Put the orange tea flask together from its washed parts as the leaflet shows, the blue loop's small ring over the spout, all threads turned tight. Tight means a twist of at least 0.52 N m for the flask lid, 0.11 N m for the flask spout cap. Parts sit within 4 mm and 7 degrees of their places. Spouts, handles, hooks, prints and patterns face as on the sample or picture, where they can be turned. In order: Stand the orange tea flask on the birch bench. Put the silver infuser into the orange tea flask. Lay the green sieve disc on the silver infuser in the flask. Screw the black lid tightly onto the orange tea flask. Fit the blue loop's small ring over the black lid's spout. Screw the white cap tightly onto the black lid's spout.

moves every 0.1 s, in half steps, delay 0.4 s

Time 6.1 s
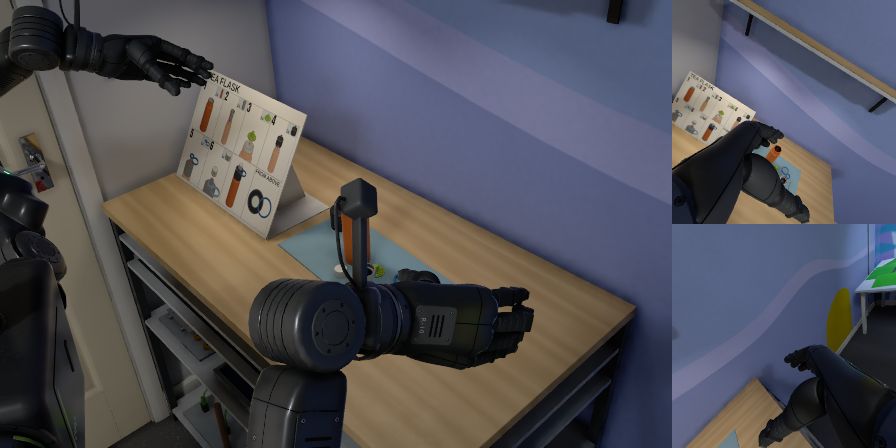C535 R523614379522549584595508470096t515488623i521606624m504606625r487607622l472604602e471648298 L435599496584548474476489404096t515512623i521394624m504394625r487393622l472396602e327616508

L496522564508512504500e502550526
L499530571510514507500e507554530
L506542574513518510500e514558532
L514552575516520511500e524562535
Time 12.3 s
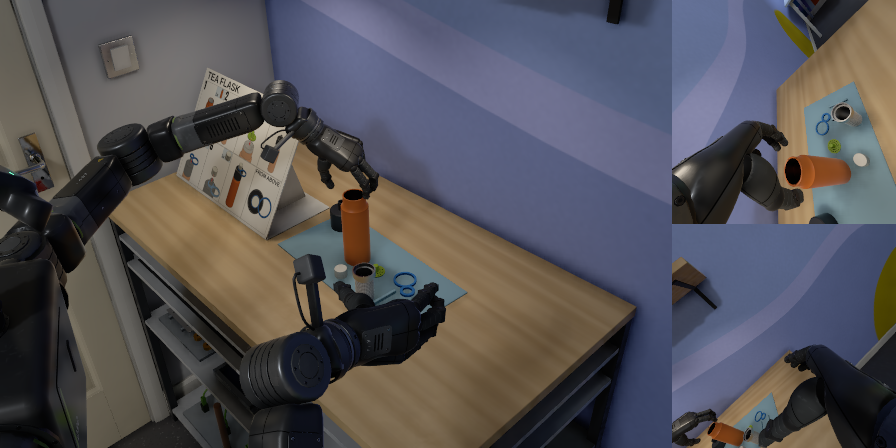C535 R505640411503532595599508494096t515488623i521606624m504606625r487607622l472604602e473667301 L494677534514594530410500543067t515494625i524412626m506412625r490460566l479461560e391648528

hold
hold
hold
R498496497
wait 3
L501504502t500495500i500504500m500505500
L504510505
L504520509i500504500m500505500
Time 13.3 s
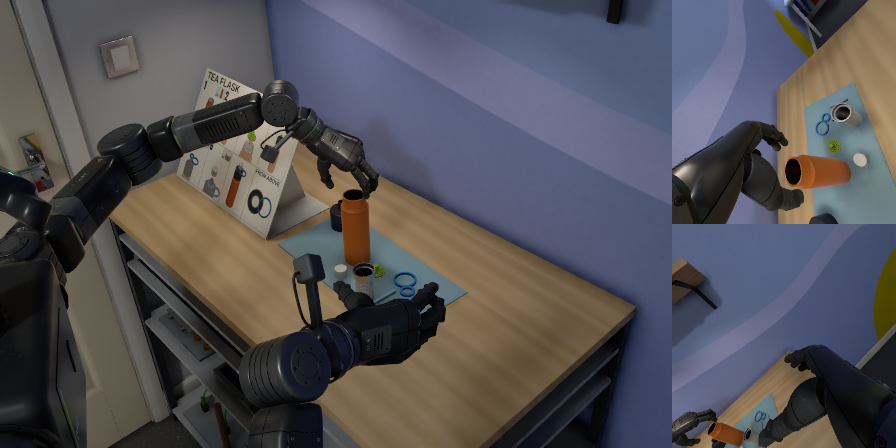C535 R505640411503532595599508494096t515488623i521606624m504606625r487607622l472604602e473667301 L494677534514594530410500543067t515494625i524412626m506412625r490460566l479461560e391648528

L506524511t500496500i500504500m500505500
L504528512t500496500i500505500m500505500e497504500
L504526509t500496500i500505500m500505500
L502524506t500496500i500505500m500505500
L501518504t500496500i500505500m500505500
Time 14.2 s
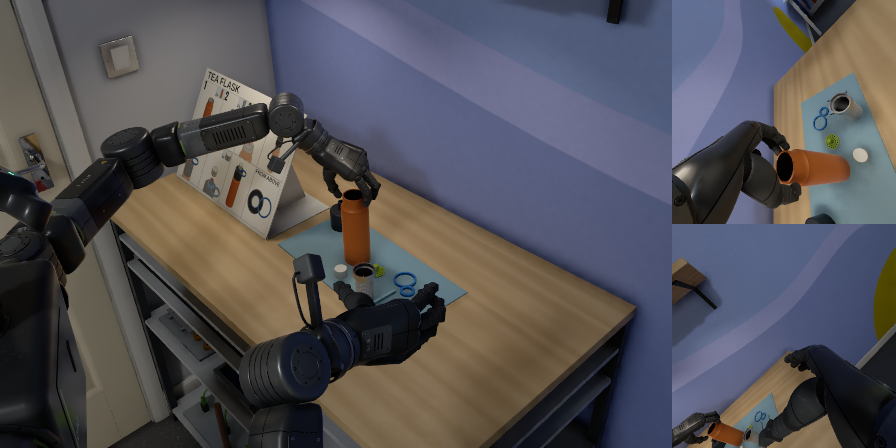C535 R506640411503532595599508494096t515488623i521606624m504606625r487607622l472604602e473667301 L496685537514594530410500543047t515485625i524423626m506423625r490460566l479461560e392651528

Lt502470492i498514497m500515496r500500497l500500497
Lt504460487i498520495m499519493
Lt503462487m499519493r500500497l501500497
Lt503461486i498521494m499521492r500500497
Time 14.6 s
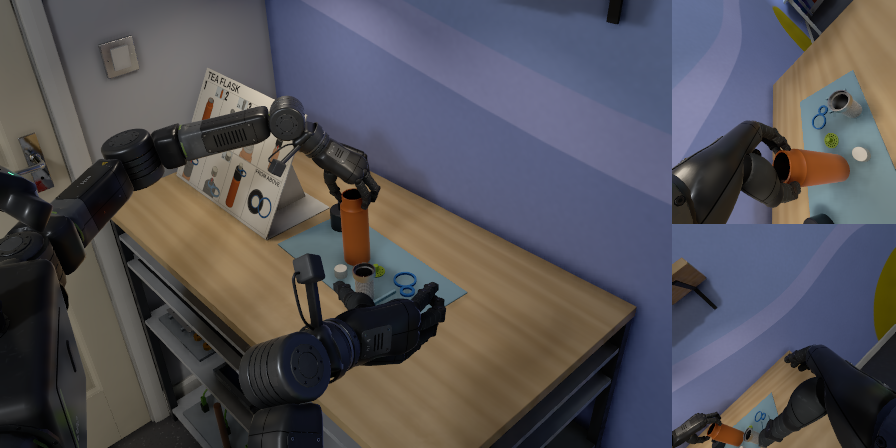C535 R505640411503532595599508494096t515488623i521606624m504606625r487607622l472604602e473667301 L496686538514594530410500543044t515484625i524426626m506425625r490460566l479461560e392651528

Lt503464488i498520495m500520493r500500497l501499498
R494504505 L499492498t502472492i498515496m500516495r500500497l500500498
R486516518504496499500 L498482497l500500498
R475534537507492500500 L493466490r500500497l500500498
R465550557512486499500 L481452479t503467490i498517496m500517494l500499498
R458562570513484497500 L465452461t503464488i498519495m500519494r499499498
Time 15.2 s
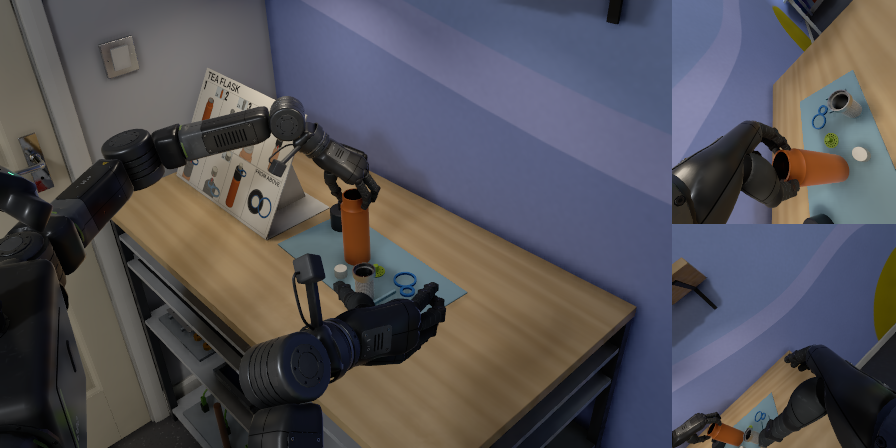C535 R506640411503532595599508494096t515488623i521606624m504606625r487607622l472604602e473667302 L496686538514594530410500543040t515481624i524427625m506426625r490460561l479460555e392651528

R454566575515484496500 L446464438t504460486i498521495m499521493l500499499
R453568576513484497500 L432480424r500499499l500499499
R454568578513484497500 L427490417r500499499
R454568578513482497500 L428496419i498520494l500499499
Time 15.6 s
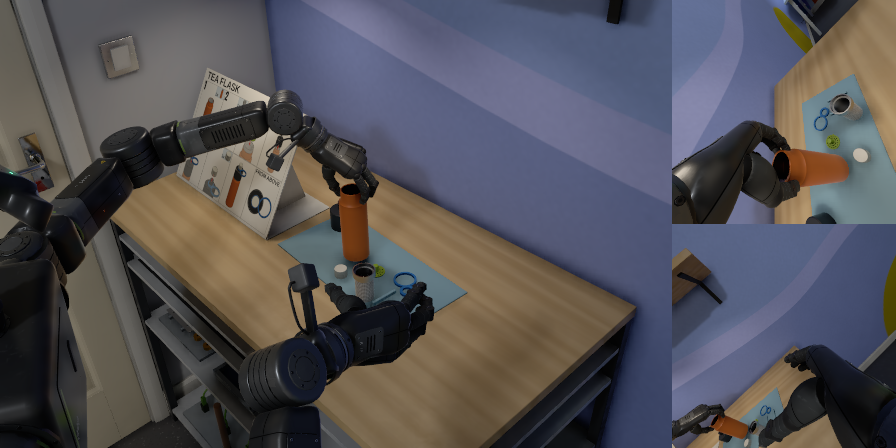C535 R500648420497527596600508501096t515488623i521606624m504606625r487607622l472604602e474676307 L494680536514594530410500543040t515481624i523427625m506426625r491460558l479460552e389649528

R455568577515482496500 L430500418e444498505
R454568578516484498500 L429504416r500498499
R454568578514484499500e451592570 L430506418
R454570578513484497500e434602578 L431514422
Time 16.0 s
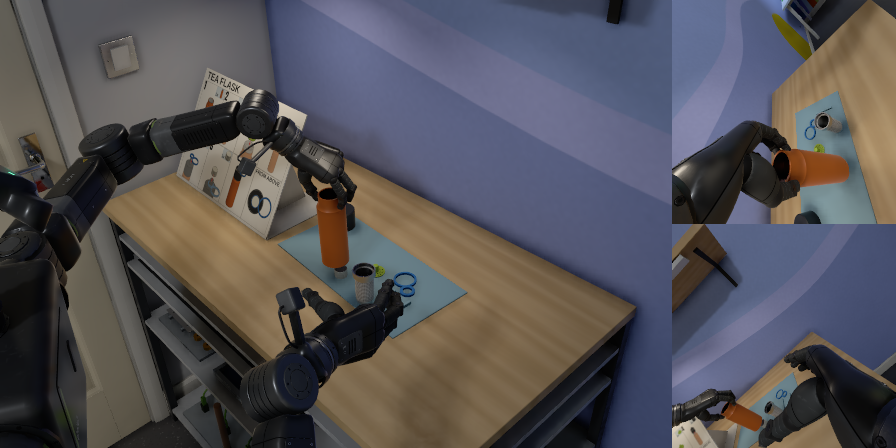C535 R491661436486519597599505513096t515488623i521606624m504606625r487607622l472604602e472691318 L481677521515594530410500543039t515482624i524427626m506427625r490459557l478459551e377649530

R455566577513484497500e423598581 L436524426
R455566577513484497500e421582578 L452530444
R457566578513484497500e427564573 L476530468
R457564578513486497500e436546571 L493522490
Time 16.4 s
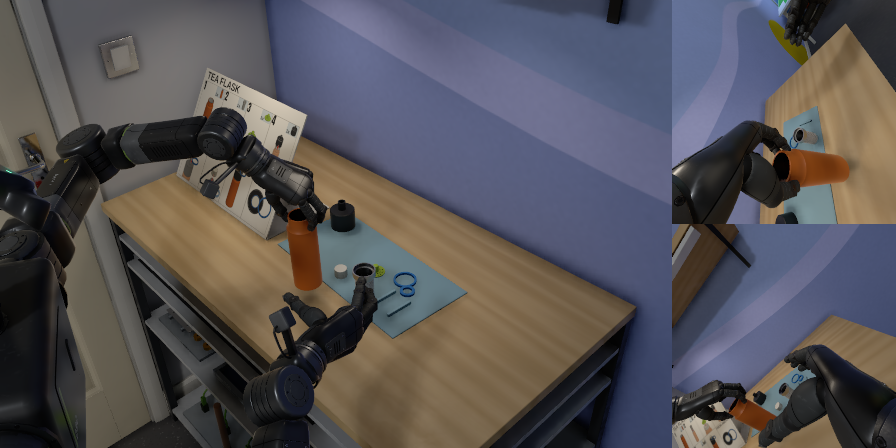C535 R481675452475509596597502525096t515488623i521606624m504606625r487607622l472604602e463708331 L467679506515594530410500543039t515482624i524428625m506427625r490457556l478458551e367649531

R458562580512488499500e445532570 L500518497
R462552572507492500500e454522565 L502508499
R470536556e463514553 L500504497
R483520533e473508538
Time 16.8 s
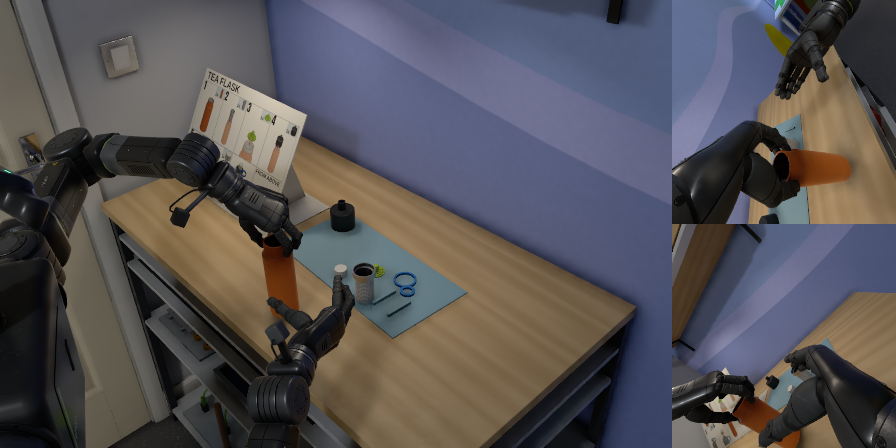C535 R472688468464501593593497536096t515488623i521606624m504606625r487607622l472604602e449722346 L459685497515594530410500543039t515482625i524428625m506427625r490457556l478458551e364651531

R493506513
hold
hold
hold
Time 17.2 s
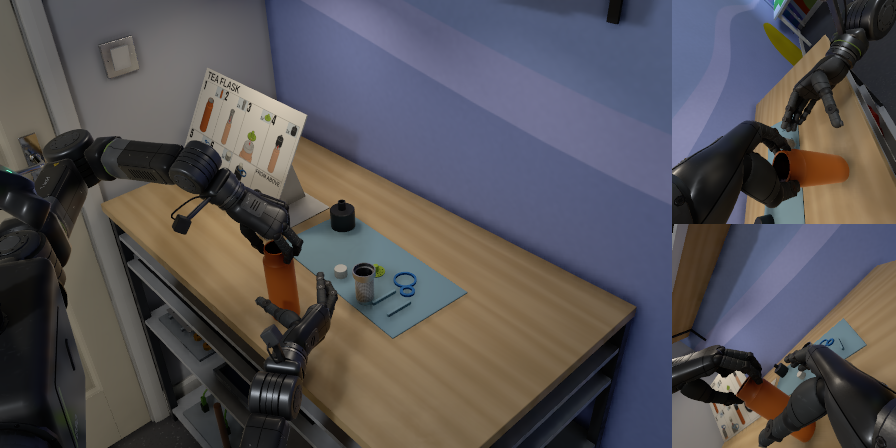C535 R465697482459497591591495540096t515488623i521606624m504606625r487607622l472604602e442725357 L459687497514594530410500543039t515482624i524428625m506427625r490457556l478458551e364651531

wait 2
Lt501479495i499510498m500510497
L500498497502502499500t499500500i500501500m500501500
Lt500501500i500499500m500499500
L499496498500502500500t500501500i500498500m500498500
L499486498t501501500i500498500m500498500
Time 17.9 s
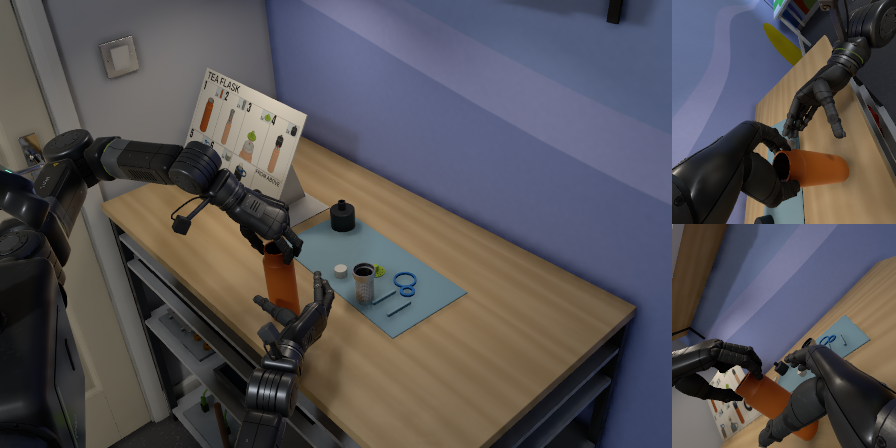C535 R465698483460497591591495540096t515488623i521606624m504606625r487607622l472604602e441725357 L459687497514594530410500543040t515482624i524428625m506427625r490457556l478458551e364651531

L499474498t500502500i500497500m500498500
L500460497t500506500i500493500m500492500r500502504l500501503
L500452497t500509500i500489500m500489500
L500452497t500506500i500492500m500492500r500502507l501502506
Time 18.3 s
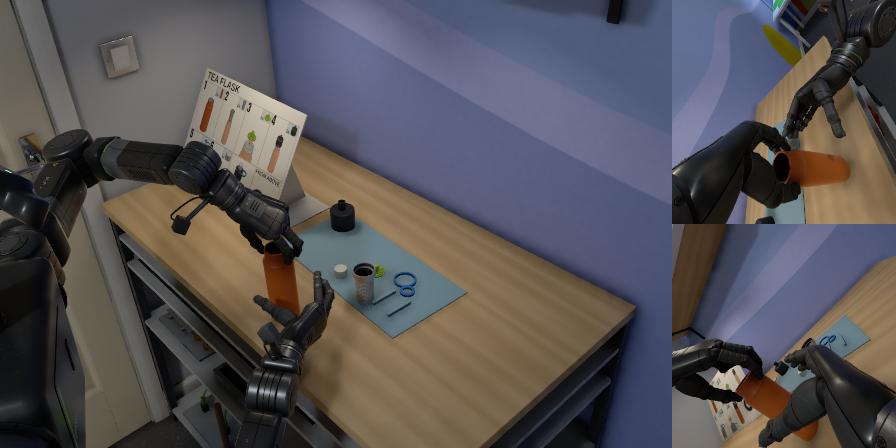C535 R465698483460497591591495540096t515488623i521606624m504606625r487607622l472604602e441725357 L459686497515594530410500544045t515485625i524425626m506424626r490457556l478458551e363651531

L499464498l500501503
L499480498r500501504l500500503
Ll500500502
Lr500500502
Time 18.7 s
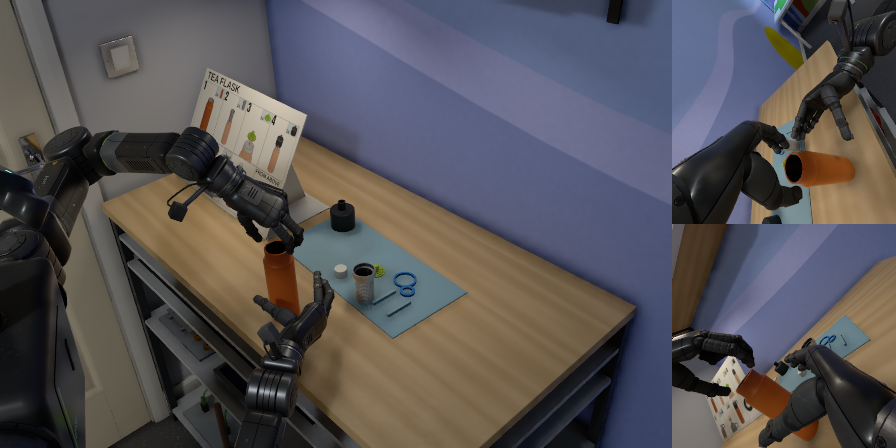C535 R465698483460497591591495540096t515488623i521606624m504606625r487607622l472604602e441725357 L459678497515594530410500544063t515492625i524415626m506414626r490459560l478460554e365649531

hold
Lt500499500r500500502l500500501
hold
hold
Ll501501501
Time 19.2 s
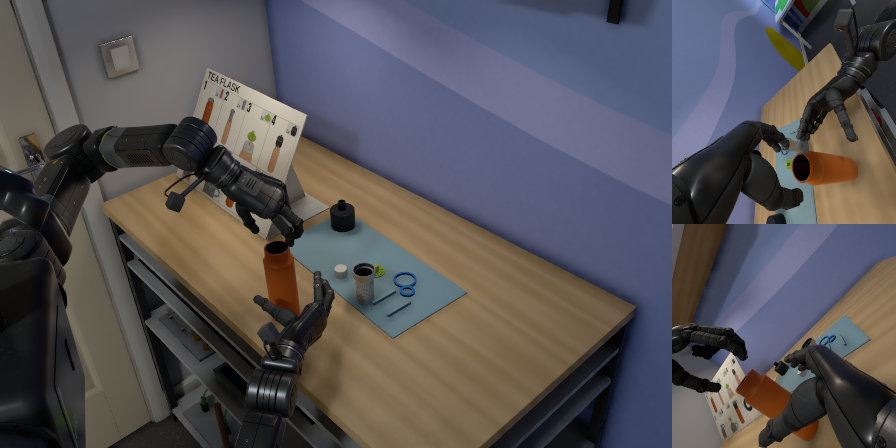C535 R465698483460497591591495540096t515488623i521606624m504606625r487607622l472604602e441725357 L459676497515594530410500544063t515493625i524415626m506414626r490460565l478460558e365649531

hold
L502498496
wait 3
R494498512500498500500 L500476497t500502500i500498500m501498500
R488498524 L507460500
R482496536502496499500 L541470504498506501500
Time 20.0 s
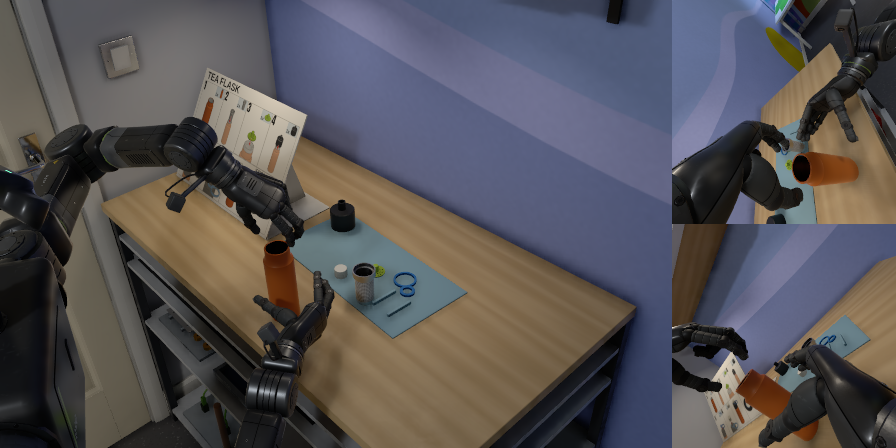C535 R465698483460497591591495540096t515488623i521606624m504606625r487607622l472604602e441725357 L459676497515594530410500544063t515492625i524415626m506414626r490460566l479461560e366649531

R481496537500496500500e509488531 L576498510497512502500
R482496539500496500500e514484532 L600528512495516504500e575498496
R483496538500496500500e513484533 L607546514497516502500e574502491
R481496537500494500500 L603556512497516502500
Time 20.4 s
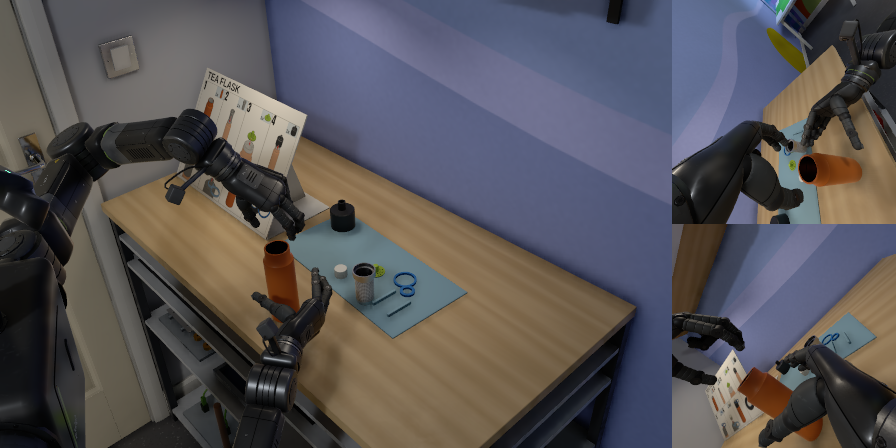C535 R463698487458497591591495542096t515488623i521606624m504606625r487607622l472604602e441724361 L462671497515594529411500545066t515494625i524413626m507412626r490460566l479461560e369648531

R479496539 L598560513497514500500
R478496540500496500500 L590568512497514500500
R479494539500496500500 L576576510497512500500
R481494535500496500500 L544570504
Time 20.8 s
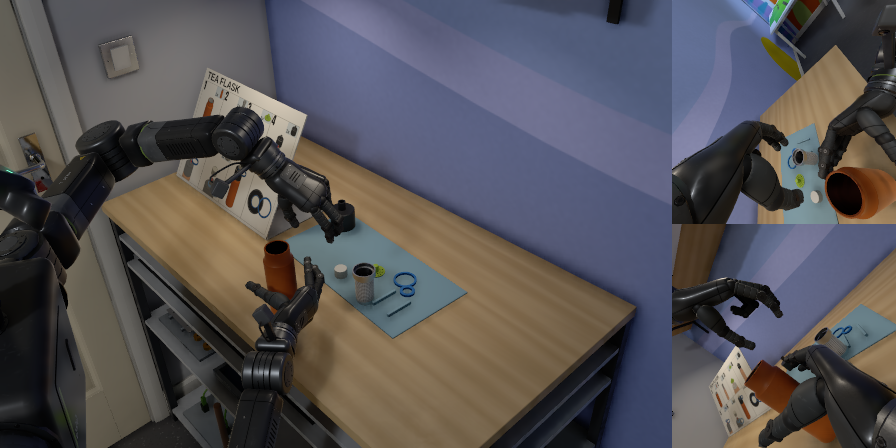C535 R459697495455497589589495545096t515488623i521606624m504606625r487607622l472604602e444721367 L482679500515596525416499554066t515494625i524413626m507412626r490460566l479461560e385648529

R485496529500496500500 L517556499
R488496517 L500530497
R494496505
L498498497
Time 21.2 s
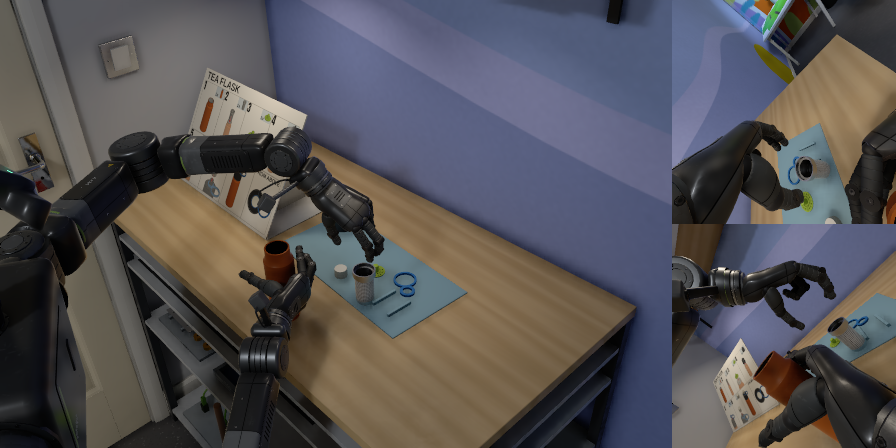C535 R455697503453497588588495547096t515488623i521606624m504606625r487607622l472604602e443718374 L497694502516596521421500561066t515494625i524413626m507412626r490460566l479461560e397654526

hold
hold
hold
hold
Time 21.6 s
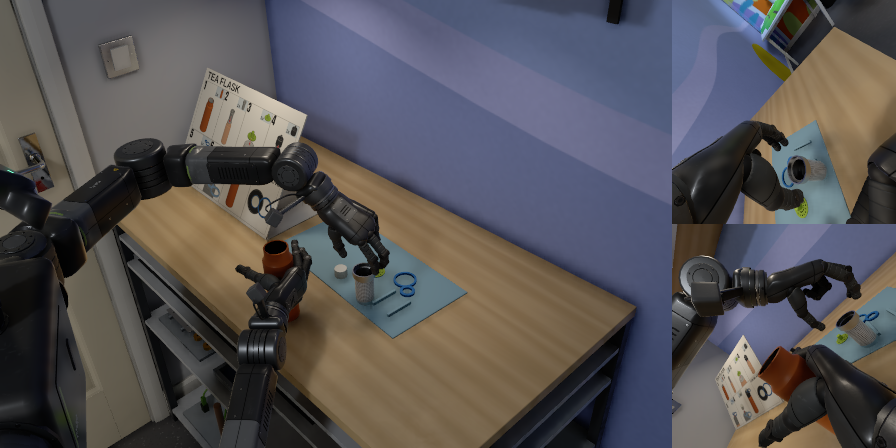C535 R454697506452497587587495548096t515488623i521606624m504606625r487607622l472604602e443717376 L497698502517596521420500561066t515494625i524413626m507412626r490460566l479461560e397655526

hold
L498496497
hold
hold
L499496498
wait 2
Rt503513502m500486501r500491501l497507495
Rt504521503i501488503m500482501r499482503
Rt505536503i502482505m499485502r497482503
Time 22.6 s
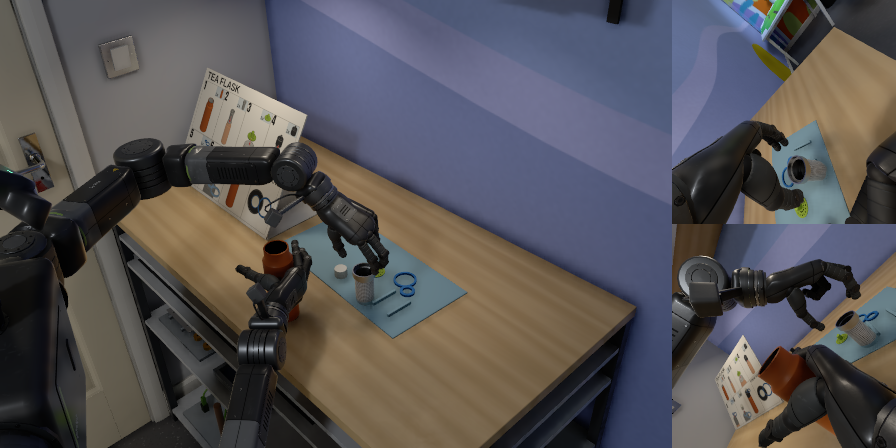C535 R454697506452497588588495548096t515488623i521606624m504606625r487607622l472604602e443717377 L497698502517596521420500561066t515494625i524413626m507412626r490460566l479461560e397655526

Rt504540498i503482504m499483499r497482501
Rt504539493i499504498m500483497r499482499
Rt504539488i498504499m500483497r501483498
Rt503536486m500486497r501486499
Rt501532486m500487498r501487499l499505496
